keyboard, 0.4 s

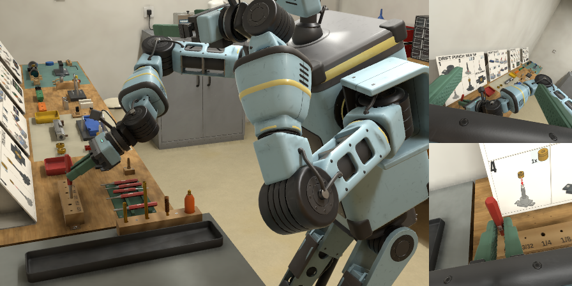R -347 504 1177, -80 52 -29, -35 0 94, 12. L -66 123 1046, -77 7 64, 63 -15 77, 110. Base. Camera 618, 0 34 94, 100 0 0

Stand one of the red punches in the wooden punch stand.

R> a6 f8 s2 x12
